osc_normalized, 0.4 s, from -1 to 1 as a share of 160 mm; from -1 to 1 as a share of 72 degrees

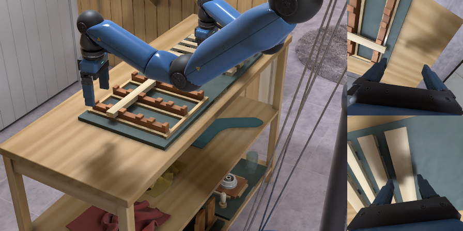R 438 -487 59, 0 0 -100, 24 97 0, 62. L 634 70 177, 0 0 -100, 0 100 0, 94. Base. Camera -2 1337 999, 25 -80 -54, -96 -30 -1

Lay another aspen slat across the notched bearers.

[0.001, -0.002, -0.103, 0.000, 0.000, 0.000, -0.33, 0.000, 0.000, 0.000, 0.000, 0.000, 0.000, -1.00, 0.000, 0.000, 0.000]
